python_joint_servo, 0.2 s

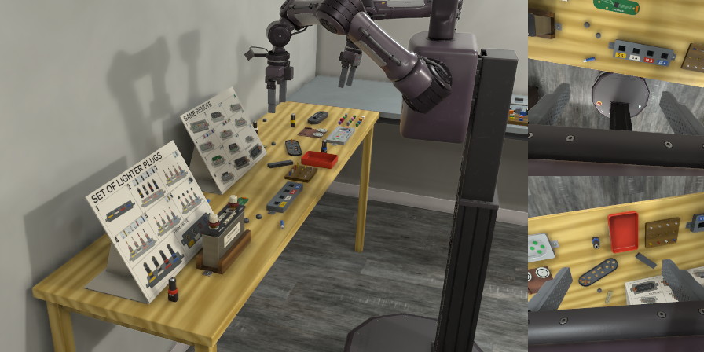R joints 24 115 -20 115 -72 28 118, 381 -440 1111, 16 15 -98, 10 98 17, 110. L joints 133 17 -120 90 -75 41 157, 505 83 1166, 0 0 -100, 0 -100 0, 110. Torso joints 781. Base. Camera 50 1724 1661, 27 -88 -40, -96 -29 1
right.servo_j([0.416, 2.003, -0.356, 2.004, -1.258, 0.486, 2.068])
right.gripper.move(0.110)
left.servo_j([2.325, 0.292, -2.102, 1.563, -1.309, 0.716, 2.742])
left.gripper.move(0.110)
torso.move(0.781)
base.move(0.000, 0.000, 0.000)

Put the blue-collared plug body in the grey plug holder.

right.servo_j([0.587, 1.916, -0.552, 1.981, -1.266, 0.431, 1.978])
left.servo_j([2.325, 0.291, -2.102, 1.562, -1.310, 0.717, 2.741])
